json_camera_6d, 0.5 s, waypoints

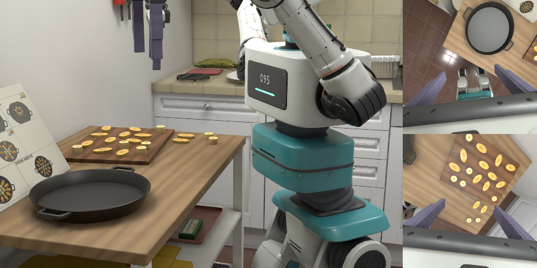R -150 -239 1822, -5 92 40, -16 -40 90, 128. L -122 -190 1287, 1 96 26, -37 -24 90, 128. Base. Camera 556, -1 -97 -26
{"right": {"position": [-0.150, -0.239, 1.822], "rotation": [-0.986, 0.021, -0.166, -0.160, -0.400, 0.903], "gripper": 0.128}, "left": {"position": [-0.122, -0.190, 1.287], "rotation": [-0.929, 0.107, -0.355, -0.370, -0.240, 0.897], "gripper": 0.128}, "base": [0.000, 0.000, 0.000]}

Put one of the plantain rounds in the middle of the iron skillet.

{"right": {"position": [-0.060, -0.191, 1.983], "rotation": [-0.997, 0.072, 0.013, -0.019, -0.418, 0.908], "gripper": 0.128}, "left": {"position": [-0.122, -0.190, 1.287], "rotation": [-0.929, 0.106, -0.355, -0.370, -0.239, 0.898], "gripper": 0.128}, "base": [0.000, 0.000, 0.000]}
